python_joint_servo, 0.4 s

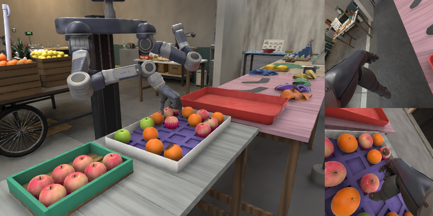R joints 21 62 -84 95 43 -67 28, 485 36 890, 3 -6 -100, 73 69 -2, 46, tips 15 5 125, 15 88 126, 6 43 73, -10 40 65, -21 39 59. L joints 42 72 55 118 -69 -97 -26, 43 578 1069, 0 0 -100, 50 -87 1, 96, tips 15 12 123, 21 -106 124, 4 -106 125, -13 -107 122, -28 -104 102. Torso joints 572. Base. Camera 1243 -681 1257, -72 62 -31, 66 75 -1
right.servo_j([0.374, 1.086, -1.461, 1.651, 0.756, -1.170, 0.484])
right.gripper.move(0.046)
right.move_thumb(0.015, 0.005, 0.125)
right.move_index(0.015, 0.088, 0.126)
right.move_middle(0.006, 0.043, 0.073)
right.move_ring(-0.010, 0.040, 0.065)
right.move_little(-0.021, 0.039, 0.059)
left.servo_j([0.732, 1.250, 0.958, 2.058, -1.200, -1.692, -0.446])
left.gripper.move(0.096)
left.move_thumb(0.015, 0.012, 0.123)
left.move_index(0.021, -0.106, 0.124)
left.move_middle(0.004, -0.106, 0.125)
left.move_ring(-0.013, -0.107, 0.122)
left.move_little(-0.028, -0.104, 0.102)
torso.move(0.572)
base.move(0.000, 0.000, 0.000)

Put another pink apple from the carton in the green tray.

right.servo_j([0.316, 1.054, -1.535, 1.606, 0.615, -1.183, 0.532])
right.gripper.move(0.050)
right.move_thumb(0.015, 0.002, 0.124)
right.move_index(0.015, 0.091, 0.126)
right.move_middle(0.006, 0.044, 0.075)
right.move_ring(-0.010, 0.040, 0.067)
left.servo_j([0.732, 1.250, 0.957, 2.060, -1.200, -1.692, -0.447])
